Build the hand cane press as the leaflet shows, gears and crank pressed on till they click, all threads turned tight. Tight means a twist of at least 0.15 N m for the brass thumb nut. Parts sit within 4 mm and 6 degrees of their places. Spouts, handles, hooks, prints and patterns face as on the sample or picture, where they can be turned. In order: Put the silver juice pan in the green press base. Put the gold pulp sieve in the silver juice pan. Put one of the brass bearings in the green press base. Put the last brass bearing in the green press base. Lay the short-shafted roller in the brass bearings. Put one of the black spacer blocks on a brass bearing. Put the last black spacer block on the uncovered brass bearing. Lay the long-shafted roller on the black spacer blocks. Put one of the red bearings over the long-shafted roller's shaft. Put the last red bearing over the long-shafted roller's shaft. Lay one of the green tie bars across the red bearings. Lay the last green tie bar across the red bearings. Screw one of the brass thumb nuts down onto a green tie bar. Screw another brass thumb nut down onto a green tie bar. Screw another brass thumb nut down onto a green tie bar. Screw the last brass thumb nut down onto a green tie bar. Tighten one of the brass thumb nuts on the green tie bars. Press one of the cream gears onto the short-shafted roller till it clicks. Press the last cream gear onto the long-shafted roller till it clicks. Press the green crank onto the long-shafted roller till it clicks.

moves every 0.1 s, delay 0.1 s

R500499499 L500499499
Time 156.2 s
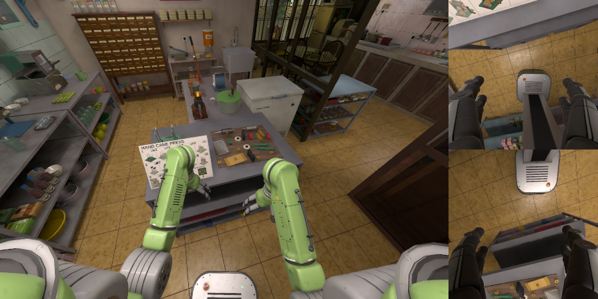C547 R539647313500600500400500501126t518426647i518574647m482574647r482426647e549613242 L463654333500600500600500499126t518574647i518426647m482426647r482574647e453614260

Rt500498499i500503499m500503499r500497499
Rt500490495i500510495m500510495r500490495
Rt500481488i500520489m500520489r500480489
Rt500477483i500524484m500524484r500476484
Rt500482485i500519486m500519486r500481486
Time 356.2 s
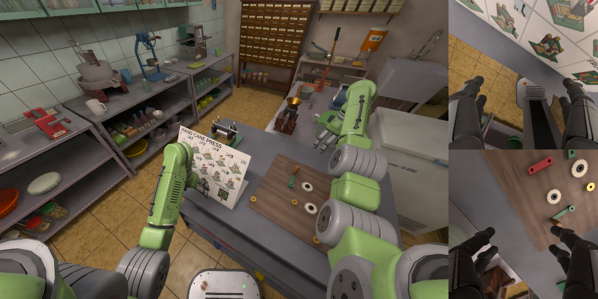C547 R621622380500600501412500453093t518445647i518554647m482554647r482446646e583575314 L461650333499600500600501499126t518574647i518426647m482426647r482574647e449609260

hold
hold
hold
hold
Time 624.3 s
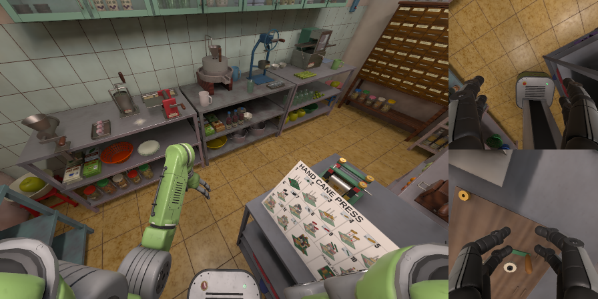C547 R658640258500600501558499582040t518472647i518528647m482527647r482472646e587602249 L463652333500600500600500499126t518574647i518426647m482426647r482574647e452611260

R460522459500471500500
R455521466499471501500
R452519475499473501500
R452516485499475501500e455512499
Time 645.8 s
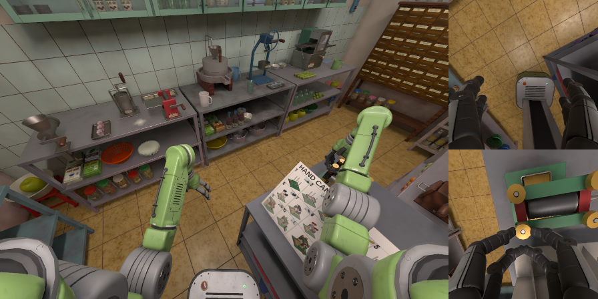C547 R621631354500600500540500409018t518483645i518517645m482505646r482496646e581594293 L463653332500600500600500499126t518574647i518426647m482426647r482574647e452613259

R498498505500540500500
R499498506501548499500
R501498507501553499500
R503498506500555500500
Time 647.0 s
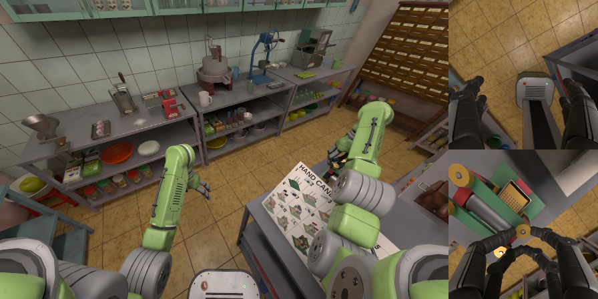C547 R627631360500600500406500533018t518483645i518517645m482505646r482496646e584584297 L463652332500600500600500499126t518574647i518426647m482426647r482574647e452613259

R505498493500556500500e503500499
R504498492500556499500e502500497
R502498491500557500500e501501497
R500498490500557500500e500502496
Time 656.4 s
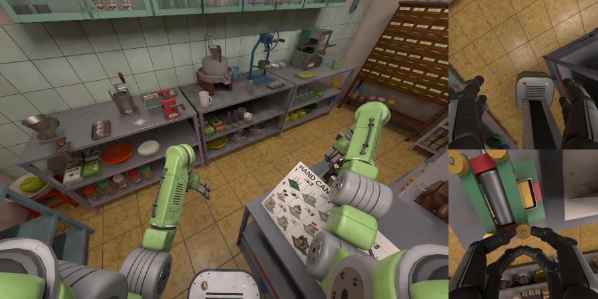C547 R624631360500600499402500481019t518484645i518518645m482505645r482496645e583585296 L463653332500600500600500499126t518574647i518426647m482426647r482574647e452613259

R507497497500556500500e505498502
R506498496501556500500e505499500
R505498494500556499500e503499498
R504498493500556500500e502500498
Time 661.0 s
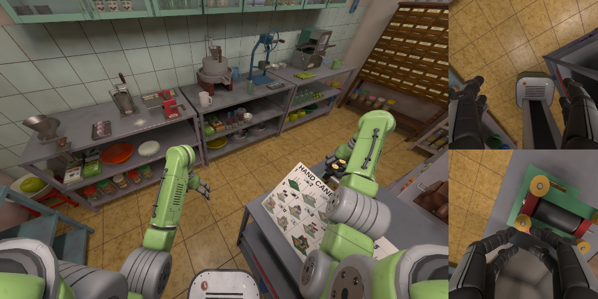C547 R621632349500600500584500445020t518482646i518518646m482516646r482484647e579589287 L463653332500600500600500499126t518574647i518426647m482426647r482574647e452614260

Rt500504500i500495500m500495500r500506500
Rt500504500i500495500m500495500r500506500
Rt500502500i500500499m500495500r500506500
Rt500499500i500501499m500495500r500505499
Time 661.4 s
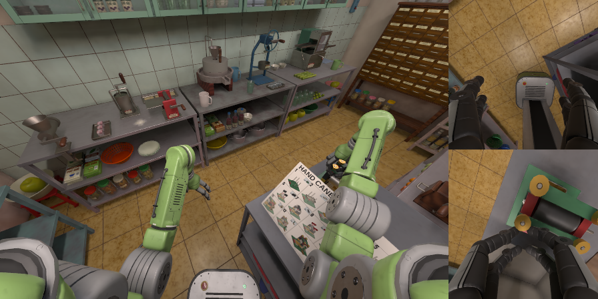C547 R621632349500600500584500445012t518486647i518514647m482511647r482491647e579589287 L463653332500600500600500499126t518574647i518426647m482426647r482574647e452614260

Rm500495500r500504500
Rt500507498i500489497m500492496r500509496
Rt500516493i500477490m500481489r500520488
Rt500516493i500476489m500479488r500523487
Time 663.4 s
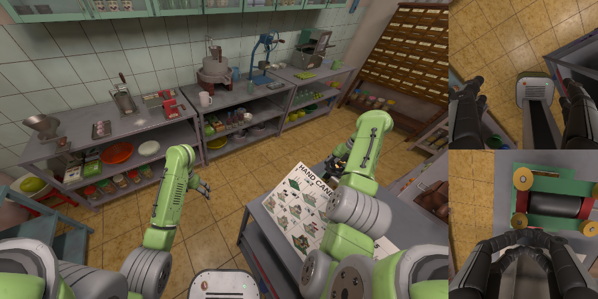C547 R620632350500600499563500423000t517494642i518504642m482507644r482494644e579588288 L463653333500600500600500499126t518574647i518426647m482426647r482574647e453613260

R504497500500488499500t501479504i500524504
R506499499500478500500t501489501i500510501
R509499501500466500500t501499500i500502500
R511498505500457500500t500504500i500498500
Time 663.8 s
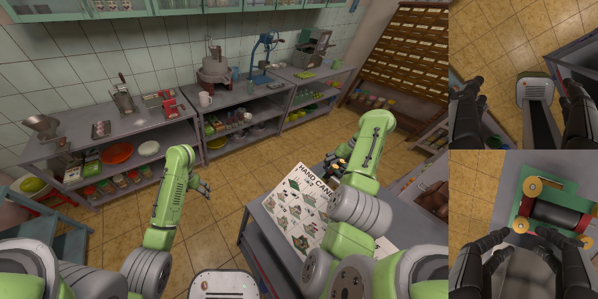C547 R622632350500600500580500440041t518470647i518527646m482524647r482475646e579588288 L463653332500600500600500499126t518574647i518426647m482426647r482574647e452613259

R509499510500451500500t500504500
R506499513501447500500
R502499510501445500500e504502510
R500499504500445499500e501499505
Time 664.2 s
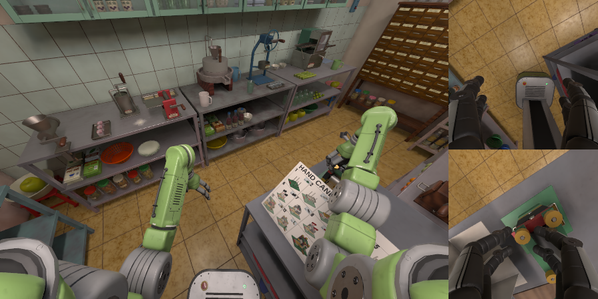C547 R626632355500600500599501511035t519474647i518526646m482525647r482475646e583590293 L463653332500600500600500499126t518574647i518426647m482426647r482574647e452613260

R502499498500445499500e501499501
R505499495500446500500e503500500
R508499496500448501500e506500501
R508499499500452500500e506498502
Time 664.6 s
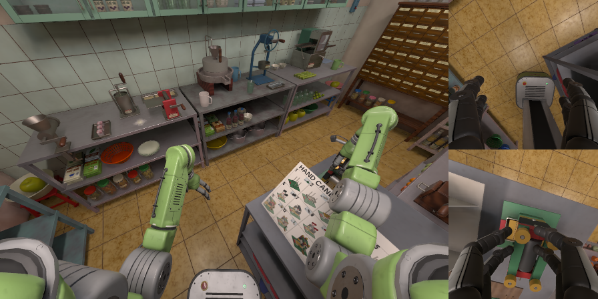C547 R628632354500600499561500579035t519474647i518526646m482525647r482475646e584589294 L463653332500600500600500499126t518574647i518426647m482426647r482574647e453613260

R505499501500462500500
R502499503500472500500m500505501
R500500503500485500500m500508502
Rm500511502
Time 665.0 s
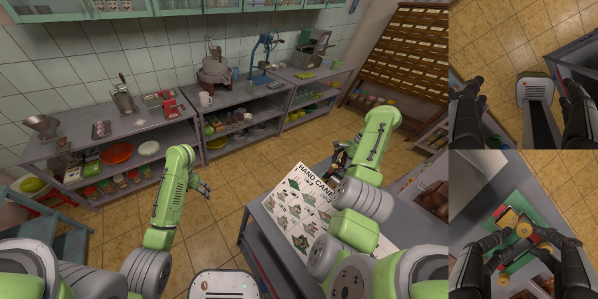C547 R630631355501600500514500599035t519474647i518526646m482517644r482475646e586589295 L463653333500600500600500499126t518574647i518426647m482426647r482574647e452613260

R498501501500499501500m500514503
Rm500516503
Rm500518504
R498501501500500500500t500503500i500498500m500508504r500502501
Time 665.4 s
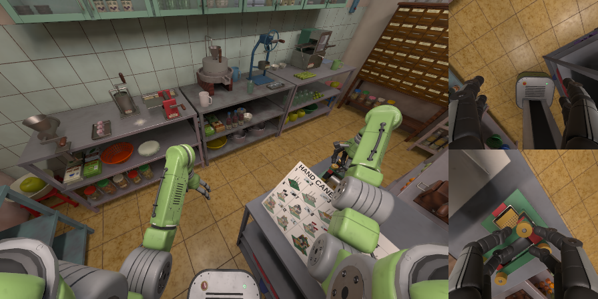C547 R630631355500600500512500599035t519474647i518526646m482517644r482475646e587589296 L463653333500600500600500499126t518574647i518426647m482426647r482574647e453613260

Rt500506500i500495500m500501503r500504501
Rm500500502r500504500
Rt500506500i500495500m500498501r500506500
Rt500503500i500495500m500498501r500506500
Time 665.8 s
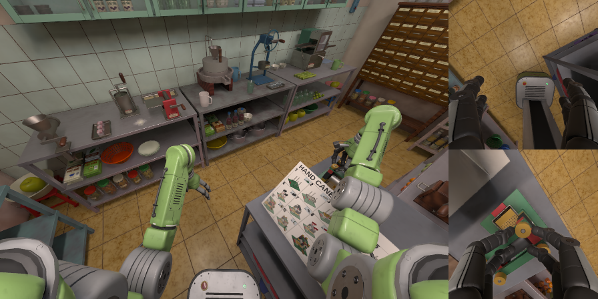C547 R630631355501600500512500599026t519479647i518521646m482514645r482478647e586589295 L463653333500600500600500499126t518574647i518426647m482426647r482574647e453613260

Rt500501499i500495500m500498501r500505500
Ri500501500m500497501r500506500
Rm500496501r500506500
Rt500501500m500496501r500506500
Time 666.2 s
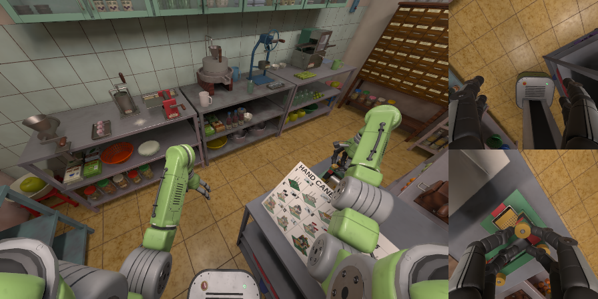C547 R630631355500600500512500599025t519479647i518520647m482511647r482485647e586589295 L463653333500600500600500499126t518574647i518426647m482426647r482574647e452613260

Rm500495500r500506500
R499499499i500499500m500495500r500506500
Rr500506500
Rt500507498i500491497m500491496r500509496
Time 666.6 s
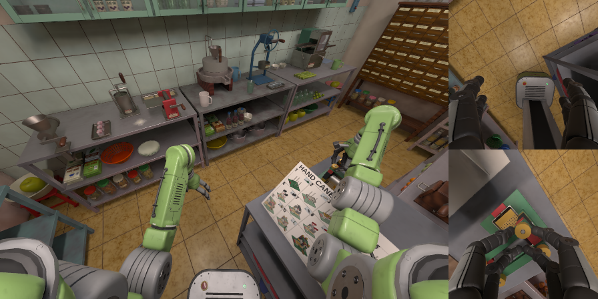C547 R630632355500600499512501599026t519480647i518521647m482506647r482492647e586589295 L463653332500600500600500499126t518574647i518426647m482426647r482574647e452613260

Rt500520492i500472488m500473483r500526484
Rt500531484i500459475m500460468r500539470
Rt500533481i500456471m500458464r500541466
R499499499501502500500t500533481i500456471m500458464r500541466
R498498498501510500500t500530484i500459475m500460469r500539471
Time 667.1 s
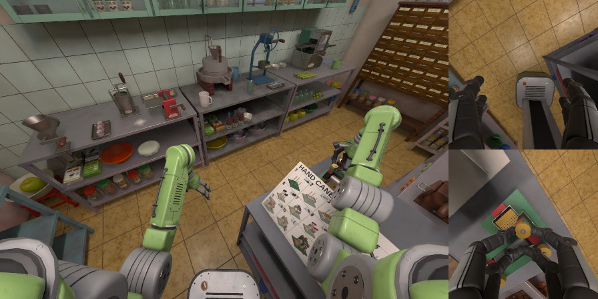C547 R630632355500600499512501599020t519482646i518518645m482504646r482495645e586589295 L463653332500600500600500499126t518574647i518426647m482426647r482574647e452613260

R498498496500521500500t500531483i500458474m500460467r500539469
R497498494500533500500t500532482i500456472m500458465r500541467
R496498493500543500500
R494498493500550500500
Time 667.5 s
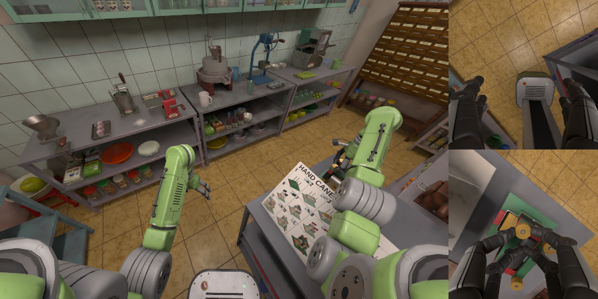C547 R629632353500600500548500588019t518483646i518518645m482504646r482495645e585588293 L463653332500600500600500499126t518574647i518426647m482426647r482574647e452613260

R493498494500554499500e495497495
R492498495500555499500e495503496
R491498496501555500500e495503497
R491499498500553500500e496502498
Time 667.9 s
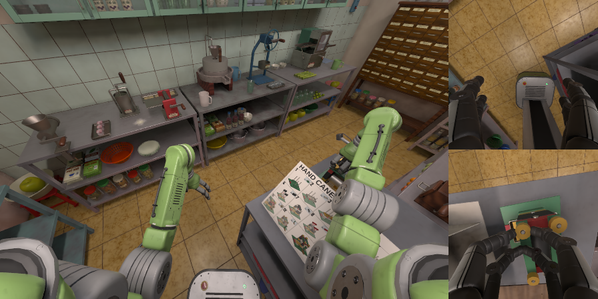C547 R627631351501600499596500529018t515483645i518517645m482504646r482495645e583586291 L463652332500600500600500499126t518574647i518426647m482426647r482574647e452613260

R490498503501549500500e496501501
R492499506501540500500e497500502
R494498508501529500500e498498502
R498498509501516500500i500464475
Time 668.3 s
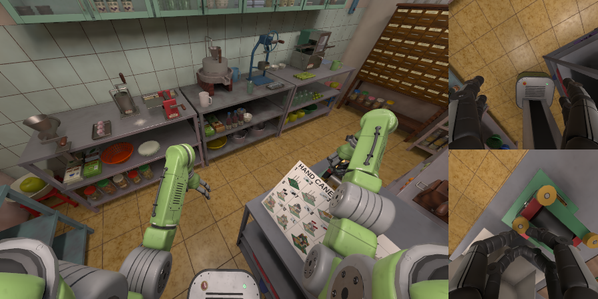C546 R624632351500600499595500470009t515486645i518511644m482504646r482495645e581587291 L463652334500600500600500499126t518574647i518426647m482426647r482574647e453613262

Rt504528483i500463474m500457464r500542466
R501498509502502500500
hold
hold
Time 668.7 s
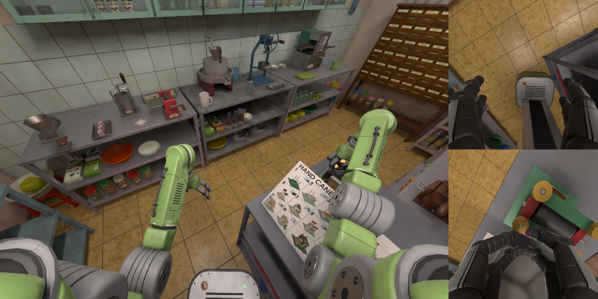C546 R624632351500600499590499457007t515488644i518511644m482504646r482495645e581587291 L464652333500600500600500499126t518574647i518426647m482426647r482574647e453613262

R500498510501506500500
R499498511501513500500
R499498512502521500500e500499504
R499498513502526499500e500499504
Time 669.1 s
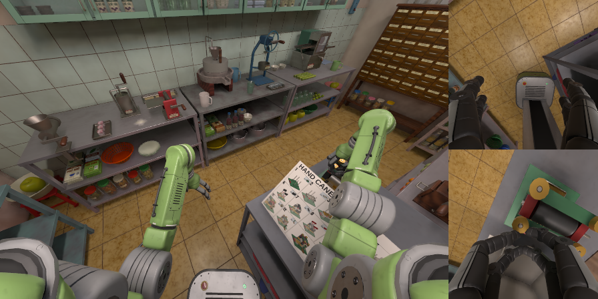C546 R623632351500600498584499446005t515489644i518511644m482504646r482495645e581586291 L464652333500600500600500499126t518574647i518426647m482426647r482574647e453613262

R501498512501524499500e500496504
R501497508501517500500t502519488i500469478m500456464r500543466
R501496504501509500500
Rt501493506i500510505m500500501r500501501
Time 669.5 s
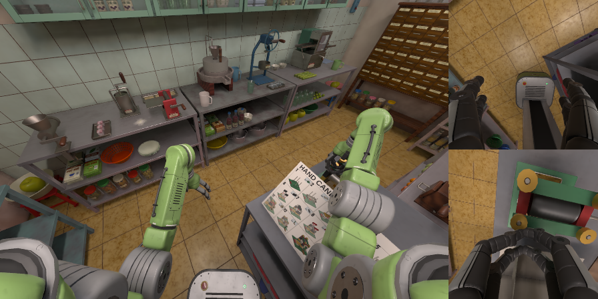C547 R622632352500600499565499424000t517497641i518504641m482503646r482495645e581586290 L464653333500600500600500499126t518574647i518426647m482426647r482574647e453613260

hold
Rt502496504
Rt502500502
Rt502501502m500498499
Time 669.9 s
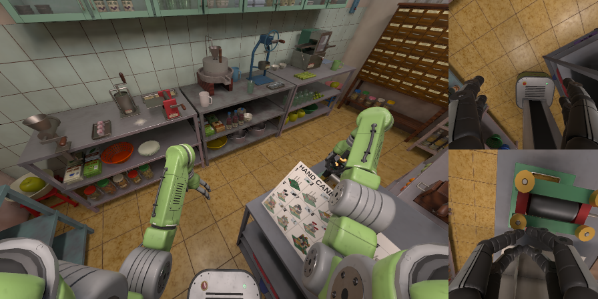C547 R622631353500600499564500423002t516495645i518513646m482506648r482493647e581585291 L464653333500600500600500499126t518574647i518426647m482426647r482574647e453613261

Rt502504498i500489496m500486493r500514493
Rt503516490i500471485m500469481r500532481
Rt503526481i500459471m500457465r500544465
Rt503526481i500464472m500454462r500545463
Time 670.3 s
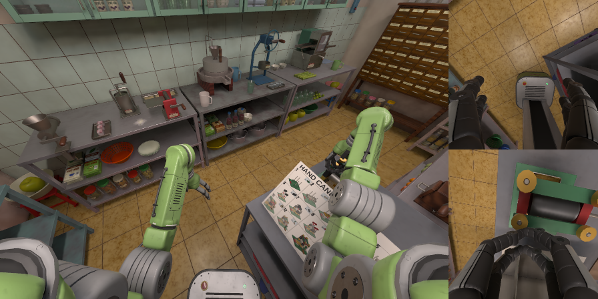C547 R622631353500600499564500423000t516499644i518505643m482505647r482495646e581585291 L464653333500600500600500499126t518574647i518426647m482426647r482574647e453613260

Ri500465473
Rt502525482i500465474m500455463r500543465
R504497501t502516488i500474483m500466474r500533475
R504494501t502495499i500498498m500494493r500506494
R504490501501495499500t502479502i500519503m500518499r500482500
R504487502501489499500t502475503i500524504m500522501r500479501
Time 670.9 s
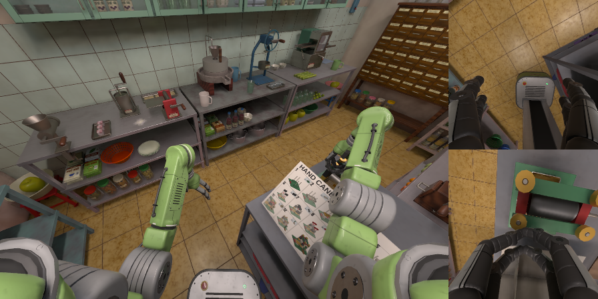C547 R622631353499600499564499423000t516495643i518504643m482506645r482494645e581585291 L464653333500600500600500499126t518574647i518426647m482426647r482574647e453613260

R505489503501480500500t502476503i500522504
R505496502500471500500t502488501i500510501m500510501
R505498500500466500500t501499500i500503500
R505498500500464500500t500503500e506509505 Le500499501
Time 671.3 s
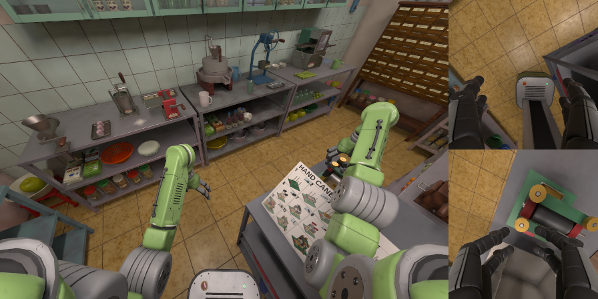C547 R624628353500600499586500449041t518470646i518527646m482526647r482475647e581583291 L463653332500600500600500499126t518574647i518426647m482426647r482574647e452613260

R505499500500464500500
R505499500500465500500
R505499500500465500500
R504500501500465500500
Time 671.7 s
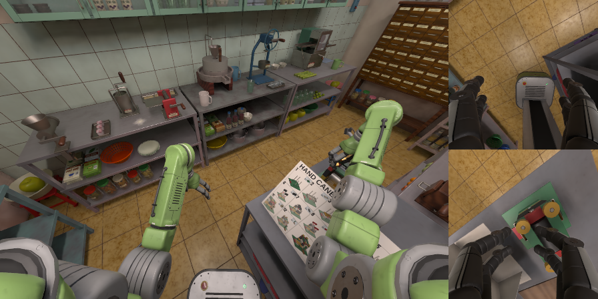C547 R626627354500600499600500500038t518473646i518527646m482526647r482474647e584585293 L463652332500600500600500499126t518574647i518426647m482426647r482574647e452612260

R504500501501468500500e503499501
R503501500501472500500
R502504499500480500500
R501508499500489500500
